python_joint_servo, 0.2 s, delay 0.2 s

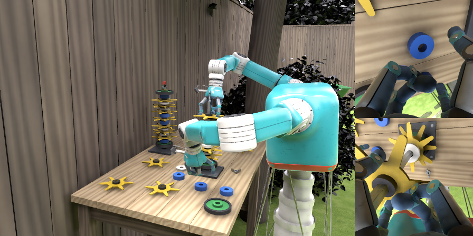R joints 117 31 -79 97 -67 74 49, 383 54 256, 1 20 -98, -77 -63 -14, 24, tips 0 -55 123, -11 0 104, 0 -18 79, -51 0 124. L joints 51 87 -56 125 -80 64 -7, 360 302 66, -4 -34 -94, 62 -75 24, 32, tips 0 63 123, -11 0 103, 0 17 79, -61 0 123. Torso joints 304. Base. Camera 24 1330 543, 37 -90 -22, -92 -39 1
right.servo_j([2.047, 0.547, -1.376, 1.685, -1.161, 1.296, 0.859])
right.gripper.move(0.024)
right.move_thumb(0.000, -0.055, 0.123)
right.move_index(-0.011, 0.000, 0.104)
right.move_middle(0.000, -0.018, 0.079)
right.move_ring(-0.051, 0.000, 0.124)
left.servo_j([0.892, 1.521, -0.985, 2.177, -1.392, 1.122, -0.113])
left.gripper.move(0.032)
left.move_thumb(0.000, 0.063, 0.123)
left.move_index(-0.011, 0.000, 0.103)
left.move_middle(0.000, 0.017, 0.079)
left.move_ring(-0.061, 0.000, 0.123)
torso.move(0.304)
base.move(0.000, 0.000, 0.000)

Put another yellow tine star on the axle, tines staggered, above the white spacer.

right.servo_j([1.931, 0.500, -1.483, 1.758, -1.322, 1.153, 0.925])
right.gripper.move(0.010)
right.move_thumb(0.000, -0.049, 0.124)
right.move_index(-0.012, 0.000, 0.103)
right.move_middle(0.000, -0.017, 0.079)
right.move_ring(-0.042, 0.000, 0.124)
left.servo_j([0.870, 1.488, -1.005, 2.157, -1.435, 1.102, -0.113])
